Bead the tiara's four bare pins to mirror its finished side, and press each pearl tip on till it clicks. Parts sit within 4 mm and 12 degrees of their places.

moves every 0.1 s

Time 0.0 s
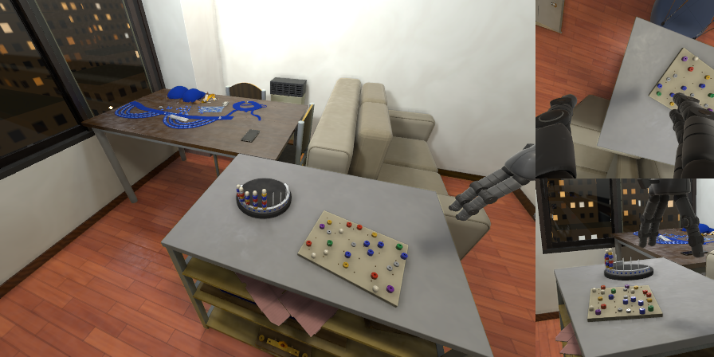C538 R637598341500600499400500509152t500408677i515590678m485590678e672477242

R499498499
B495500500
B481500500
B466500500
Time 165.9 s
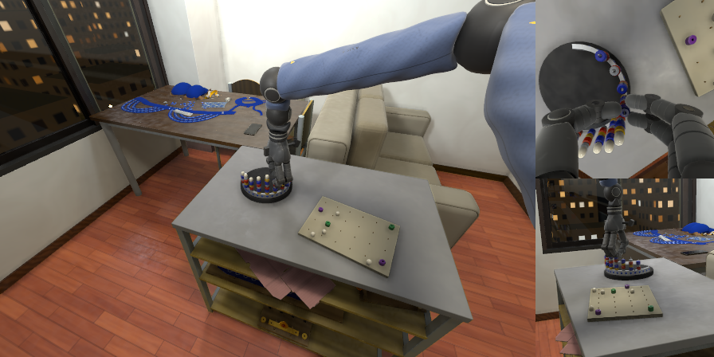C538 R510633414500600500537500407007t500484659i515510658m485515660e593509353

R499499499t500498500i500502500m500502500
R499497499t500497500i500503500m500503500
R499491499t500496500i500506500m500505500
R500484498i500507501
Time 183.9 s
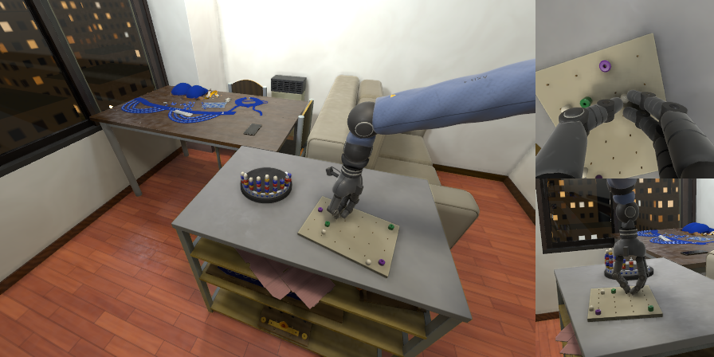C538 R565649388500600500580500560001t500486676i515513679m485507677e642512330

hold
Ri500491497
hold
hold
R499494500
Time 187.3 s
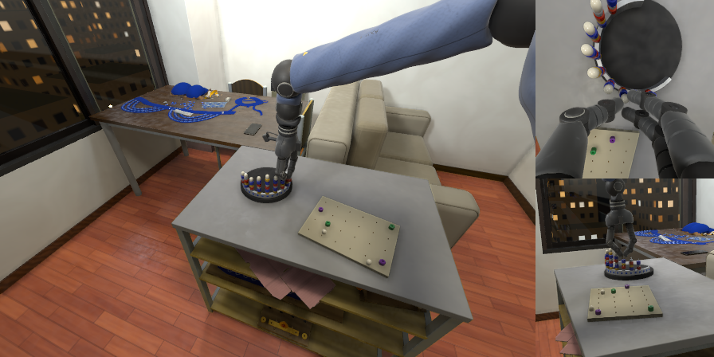C538 R517627416500600508544493589000t500487676i515513679m485506676e597499348

R499502498
R499502499
hold
R499501499
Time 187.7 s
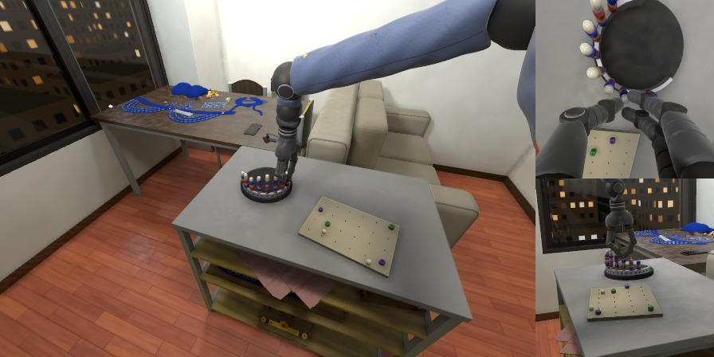C538 R517628416500600508544493589000t500487676i515513679m485506676e597500348

hold
hold
R499502498501500499500t500508497i500488495m500498499
R499504498502500499500t500516493i500482492m500492496
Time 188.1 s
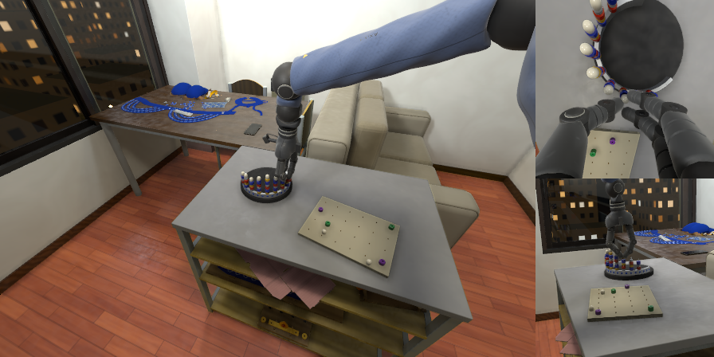C538 R517629416500600509544492589000t500487676i515513679m485505676e597500348

R499506498502500499500t500523488i500476488m500486493
R499507498502500499500i500475488
R499509498502500498500t500521490i500473487
R500509498502500498500t500520490
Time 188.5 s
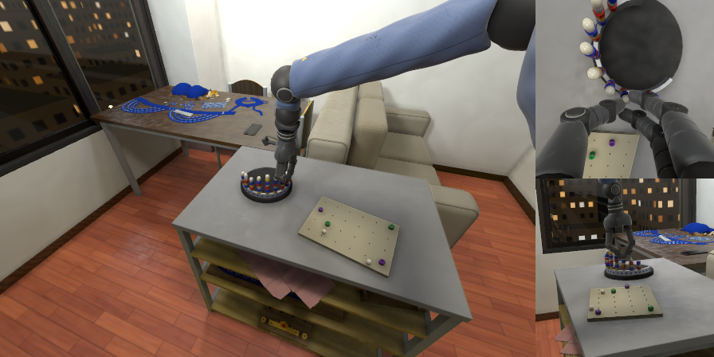C538 R517630416501599512544488589000t500490675i515514679m485500674e597500349

R500510497502500498500
R499509497502500499500t500522488i500475489
R499510498502500499500
R500509498
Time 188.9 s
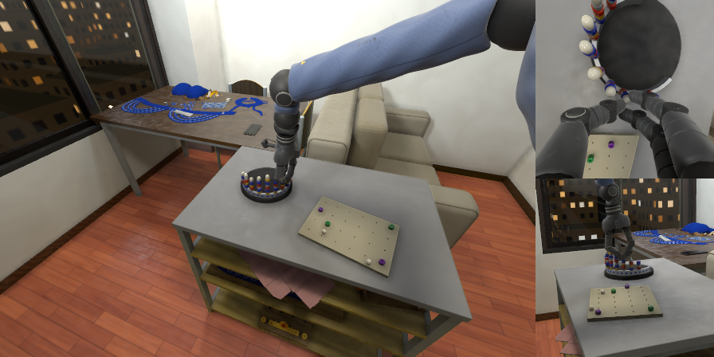C538 R517631416502599516544484588000t500491674i515515679m485500674e597500349

hold
hold
R500504499t500511495i500486495m500495498
R500499500t500500501i500499500m500499500
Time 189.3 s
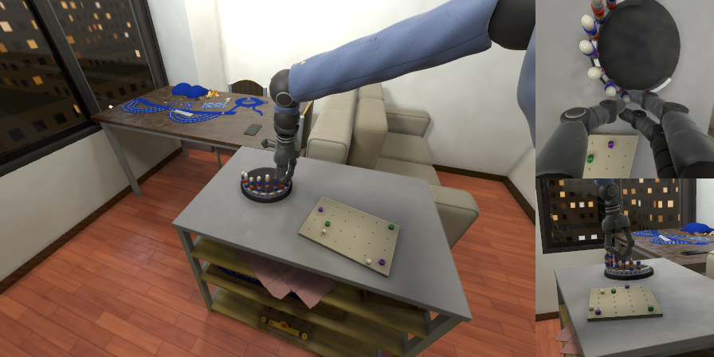C538 R517631416503599517544484588000t500490674i515515679m485500674e597500349

R500497501499500499500t500499500i500501500m500501500
R500496501t500498500i500503500m500503500
Rt500497499i500504500m500504500
R499496500t500494500i500505500m500511502
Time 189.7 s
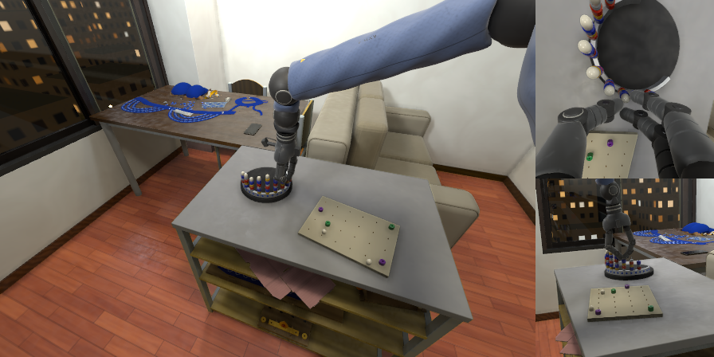C538 R517630416503599516544485588002t500486675i515518679m485503674e597499348

R498489500t500492501i500502499m500513503
R500481497500502500500t500494502m500512503
R509476487500512500500t500498501i500499499m500508502e507487492
R518477476500524500500t500500501e514488489
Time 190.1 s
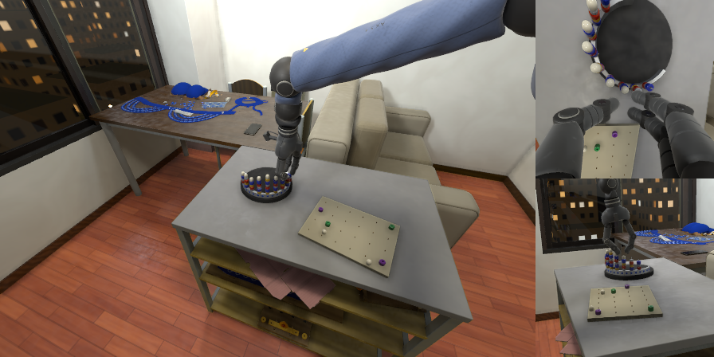C538 R520623413505599515554484583016t500480676i515519678m485516677e598495345

R522486471499536501500m500503501e517497492
R522497471497544502500
R521502473496550503500t500499500
R520504474496551503500
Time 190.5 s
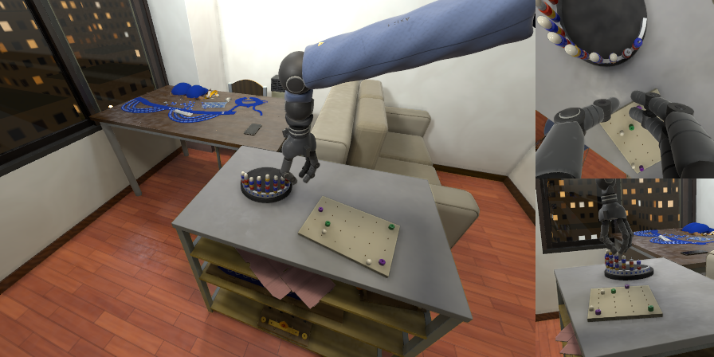C538 R529621401509599507594489533016t500480676i515519678m485518678e607496343

R519503475497552504500e527518498
R517503477499550504500e529517495
R517503478500549504500e531518493
R516503479500549504500e534520491
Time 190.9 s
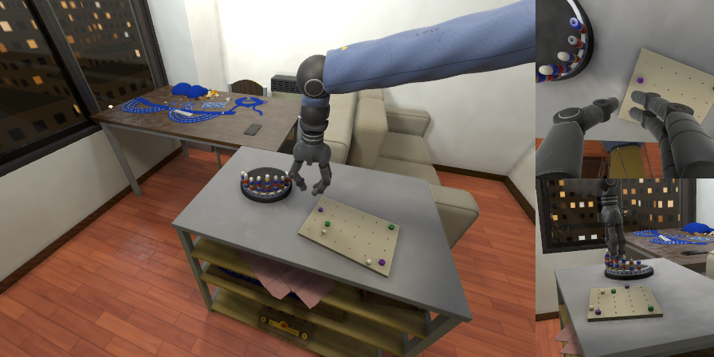C538 R537623391505600500592495461017t500479676i515519678m485518678e619503340

R515501481501548504500e534519489
R514503481501548504500e533518488
R513502481501547503500e530516488
R513501481501547502500e525514489
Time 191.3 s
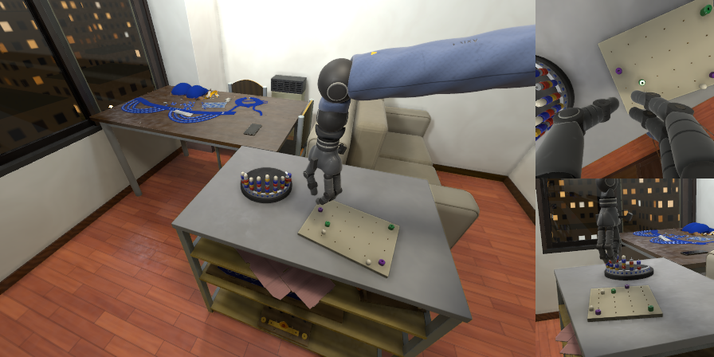C538 R543624384500600500545500411017t500479676i515519678m485518678e633509335

R513502481500547501500e521513490
R513502482499546500500e519512491
R513502483499545500500e515501489
R512502483500545500500e512492487
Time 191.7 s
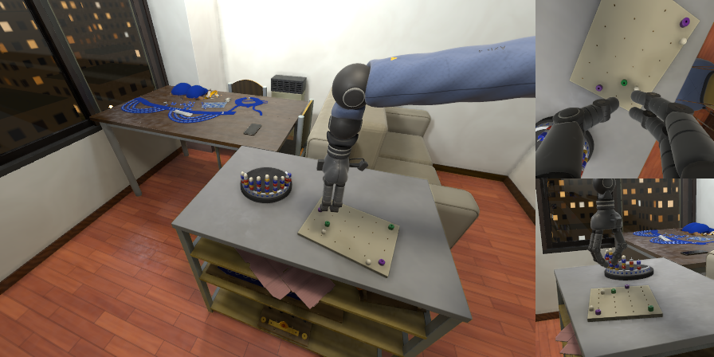C538 R549625376500600500480500402017t500479676i515519678m485518678e641512330

R512501482500545500500e514497487
R513501481500546500500e519506487
R514502481500547500500e521510487
R515502481500548500500e519503485
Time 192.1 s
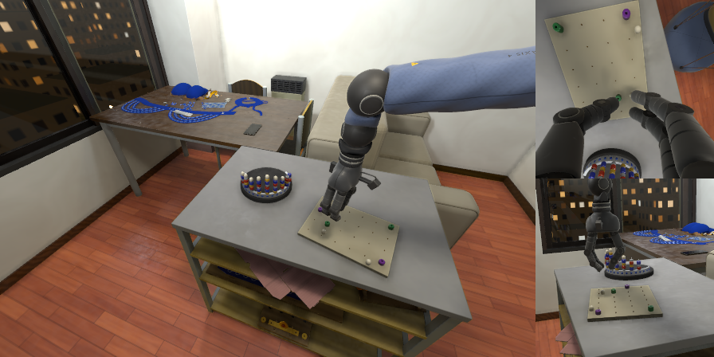C538 R555627369500600500422500437017t500479676i515519678m485518678e647512325

R514502481500548501500e514493483
R514501480500548501500e516496482
R515502479499549500500e519506484
R517502478499550500500e521512483
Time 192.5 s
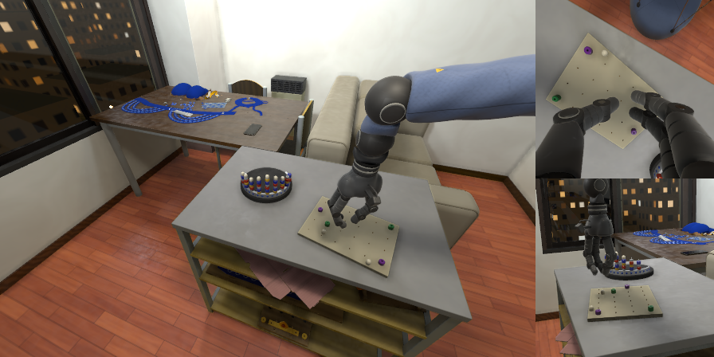C538 R562628361500600500400500503017t500479676i515519678m485518678e654511318

R517503477500549500500e523511481
R518503476500550500500e524512479
R519505474500550500500e524513478
R520510472500548500500e524511476
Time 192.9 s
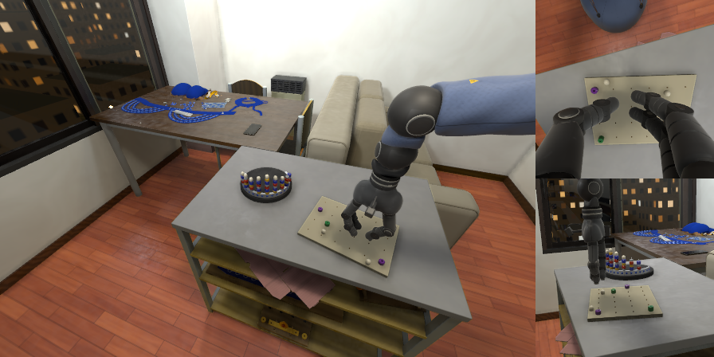C538 R570630350500600500427500568017t500479676i515519678m485518678e663516310

R520519473500544500500e519503477
R518527476500537501500e517508480
R512527484500522500500
R505521492
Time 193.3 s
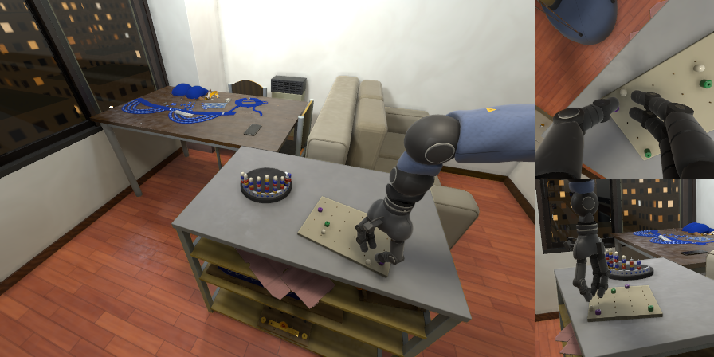C538 R576641342500600500463499593017t500479676i515519678m485518678e669519303

R500512497499501500500
R499503499
R499499499
R499499499
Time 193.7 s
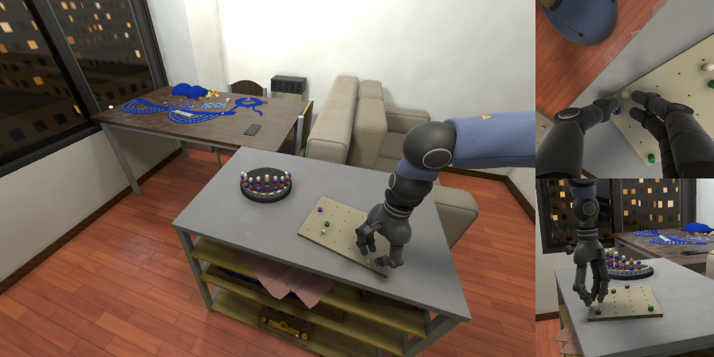C538 R577643342499600500463500593017t500479676i515519678m485518678e670521303

hold
hold
R499499500
R499503499
R499508499
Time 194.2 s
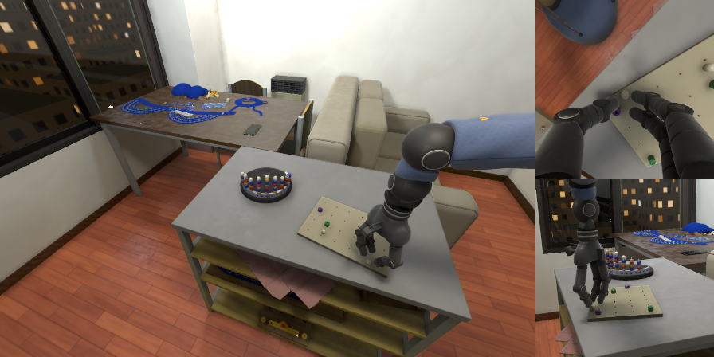C538 R577645342499600500463500593017t500479676i515519678m485518678e670522304

R499511499
R499511500
R499507499
R499502499
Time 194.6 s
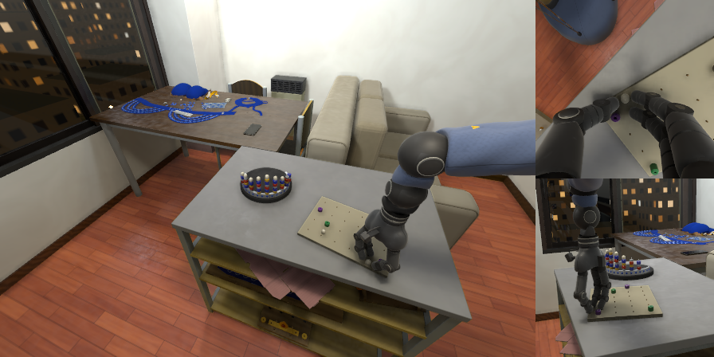C538 R577649342499600500463500593017t500479676i515519678m485518678e670525305

R499499499
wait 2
Rt500505500i500495500m500495500
hold
Ri500495500m500495500
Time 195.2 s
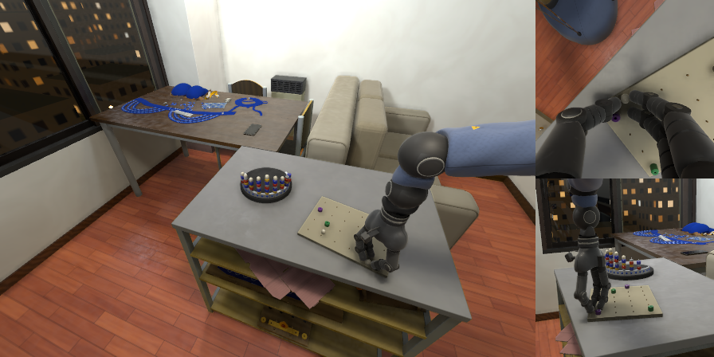C538 R577649342499600500463500593009t500483676i515515678m485515678e670525305

Rt500505500i500495500m500495500
Rt500505500i500495500m500495500
Rt500499500i500499500m500495500
Rt500499500m500495500
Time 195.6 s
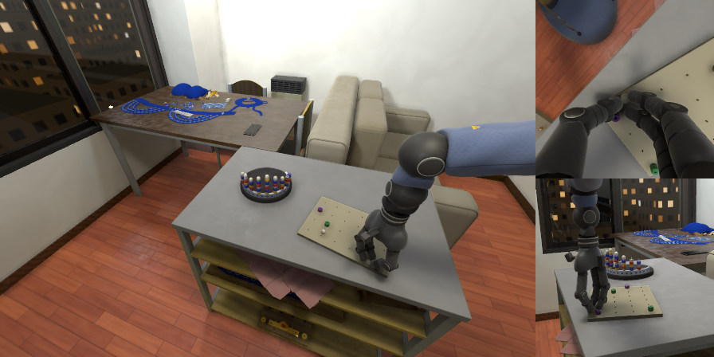C538 R577649342499600500463500593005t500485677i515514679m485509678e670525305

Rt500504498i500496498m500499499
Rt500508497i500494498m500498498
Rt500510497i500493498m500497498
Rt500508497i500492497
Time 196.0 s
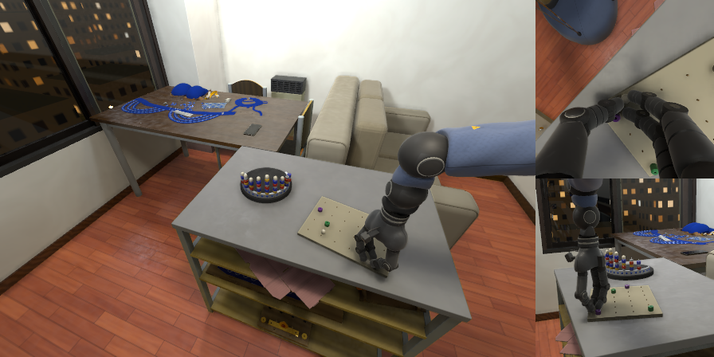C538 R577649342499600500463500593000t500488676i515514679m485506676e670525305

hold
Rt500506498
hold
hold
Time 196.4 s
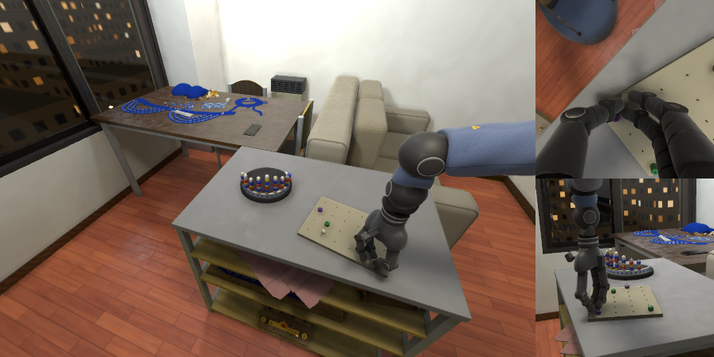C538 R577649342499600500463500593000t500488676i515514679m485505676e670525305

R499494500
R498487500e500492496
R495476504e498485496
R491467510501501500500e495482498
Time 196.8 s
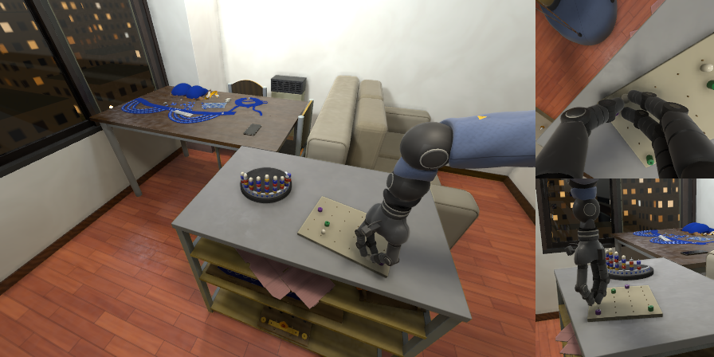C538 R576642343499600500463500593000t500488676i515514679m485505676e669521304

R484465522501503500500e488481507
R477469533501504501500e481482516
R472478541501504501500e476487524
R470486544501505501500e474492528
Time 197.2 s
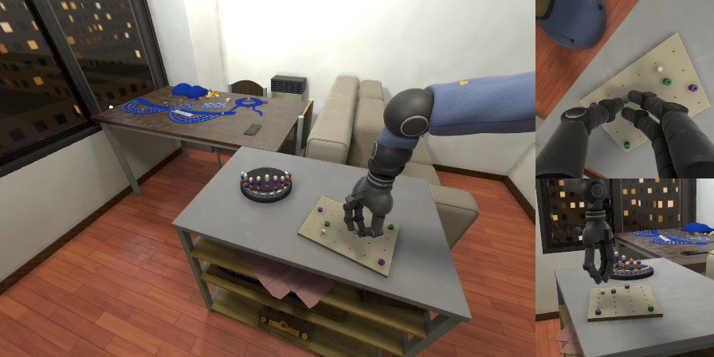C538 R566631358498600501468498595000t500488676i515514679m485505676e661513311

R469490545502506501500e473496529
R469490545503505502500e473497527
R469490544503506502500e474498525
R469490544503506502500e472498525
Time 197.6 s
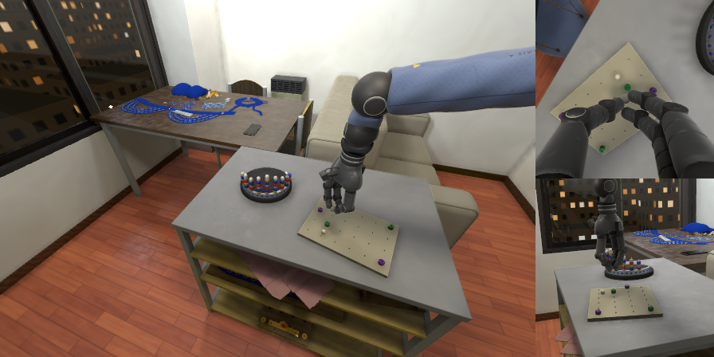C538 R553627378496600504477495597000t500488676i515514679m485505676e648510323

R469490544502506501500e471499525
R470490544502506501500e469501525
R469491545502506501500e467499524
R469491545502506501500
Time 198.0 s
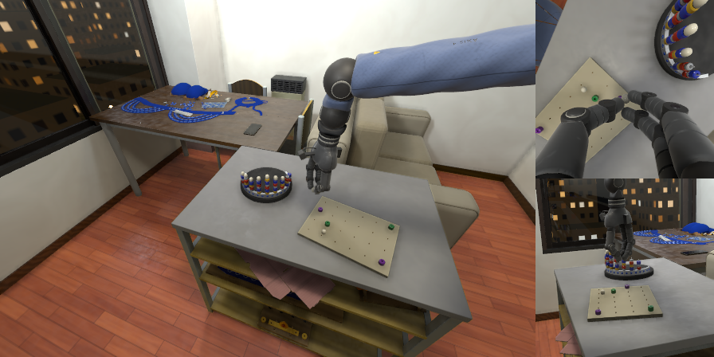C538 R541624397495600505486494599000t500488676i515514679m485505676e633509334

R469490545502505500500
R469490544501505500500
R469492544501504500500e458501523
R472495540501503500500e460502520
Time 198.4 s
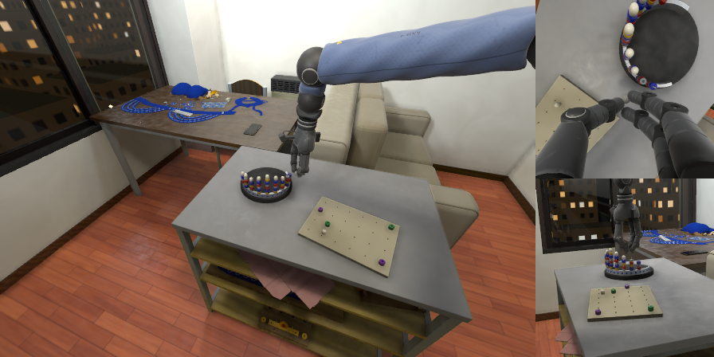C538 R528621416496600506492494600000t500488676i515514679m485505676e616509344

R479499530e470504515
R486504520502501500500t500505498i500490496
R494503509
R498501502
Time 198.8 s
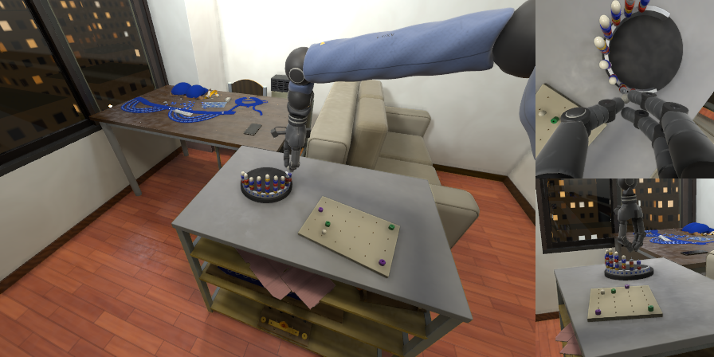C538 R524622424496600507494493600000t500488676i515514679m485505676e607510349

hold
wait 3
R499499499
hold
hold
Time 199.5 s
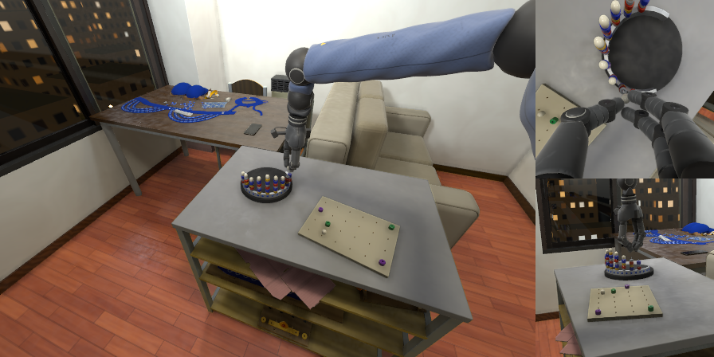C538 R523622424496600507494492600000t500488676i515514679m485505676e607510349

R497505498
R496510498
R497512498
R498509499
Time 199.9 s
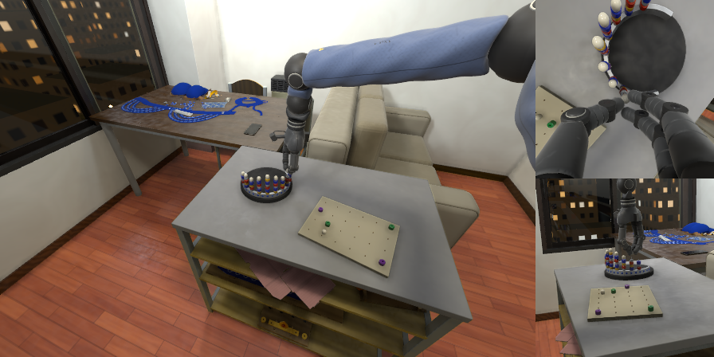C538 R523626423496600507494493600000t500488676i515514679m485505676e607512350

R499506499
R499503499
R499502499
R499502499
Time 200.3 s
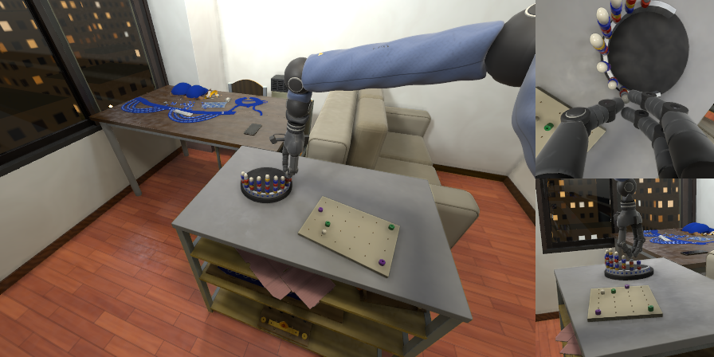C538 R522628423496600507494492600000t500488676i515514679m485505676e607514350

R499502499
hold
hold
R500503499t500511495i500486494m500496498
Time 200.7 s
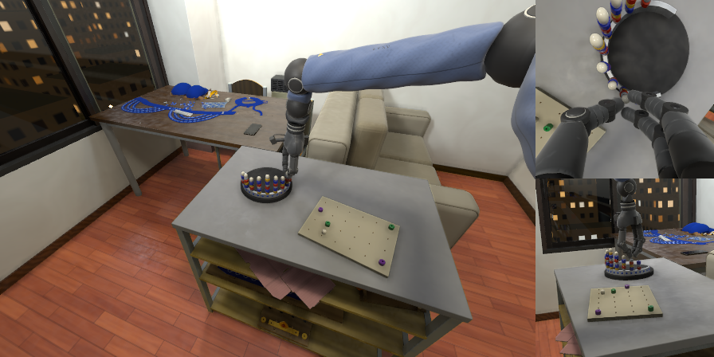C538 R522629424496600507494492600000t500488676i515514678m485505676e607514351

R500505498502500500500t500520490i500479490m500489494
R500507498503500500500t500523488i500476489m500487493
R500508497503500500500
R500509498502500499500i500474488
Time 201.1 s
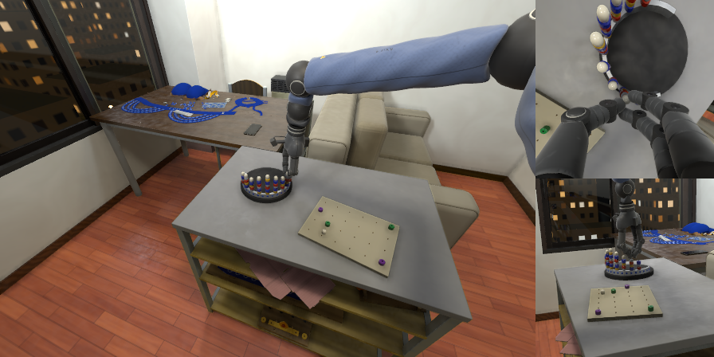C538 R523630423495599511494489599000t500490675i515514678m485500673e609515350

R500511498502500499500
R500512498503500500500t500522488i500476490
R501513498e503507501
R501509498501500499500
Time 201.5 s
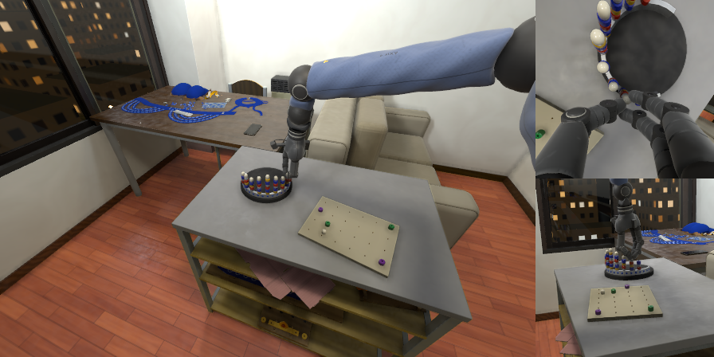C538 R523631423494599515494485599000t500491674i515515678m485500673e611516350

R500510498
R500510499500500499500
hold
hold
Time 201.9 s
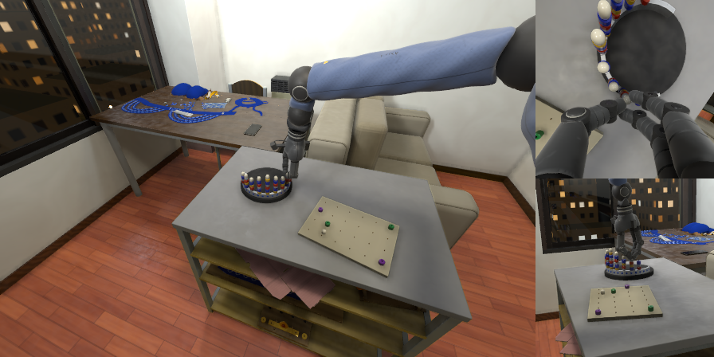C538 R523631423495599516494484598000t500491674i515516678m485500673e611515350

R500504500t500516493i500481493m500493497
R500500500t500505498i500493498m500498499
R499498501t500499500i500501500m500501500
R499497501t500498499i500502500m500502500
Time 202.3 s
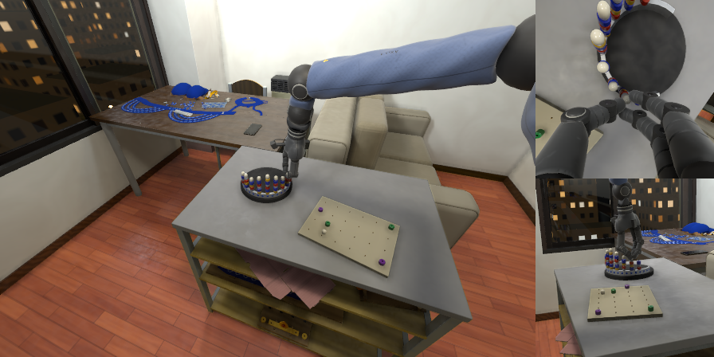C538 R523631423495599515494484599000t500489675i515516679m485501674e611515349

R499497500t500498499i500504500m500503500
R499496500t500497499i500505500m500505500
R498489499t500494501m500512502
R500482497t500492502i500500499m500513503
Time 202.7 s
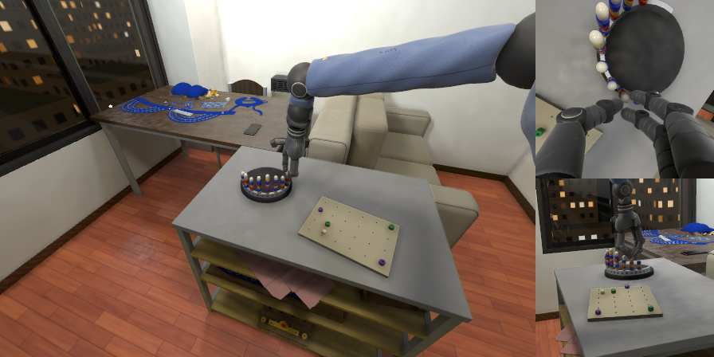C538 R522629423495599515494484599006t500485674i515520679m485506674e610514349

R506478486500496500500t500495502m500511503e512487490
R512479473500490500500m500507503e522485484
R518488461498480499500i500499500e530489481
R522500455497470498500m500502501e532495481
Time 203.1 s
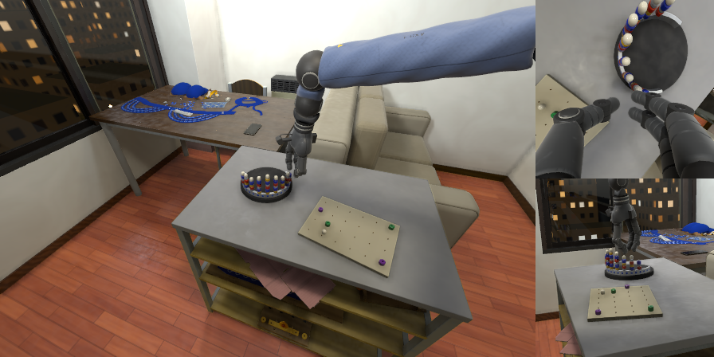C538 R527621413493599514479485596016t500480676i515519678m485518678e619507343

R523508454496463497500e529497482
R522510454496459496500m500501500e525496483
R521511454496457496500e520495485
R522511453496456495500e518495486
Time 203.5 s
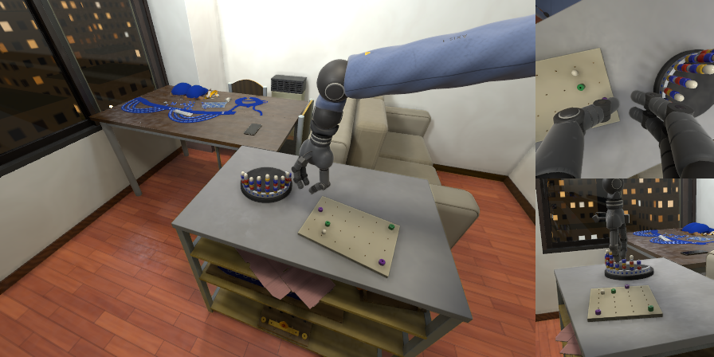C538 R537626394492600506428490569016t500480676i515519678m485519678e630505335

R521513453497459495500e517496487
R520517456498464495500e515499489
R517525462498472495500e509505496
R513530470499481495500e504510502
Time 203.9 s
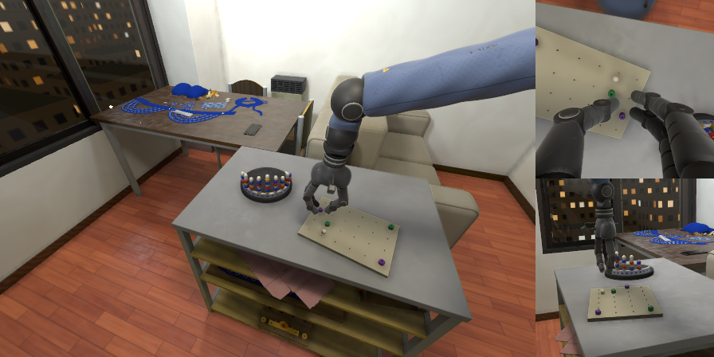C538 R546633376497600501403497524016t500480676i515519678m485519678e636504330

R507529482499489497500e501513506
R502522492
R500512497
hold
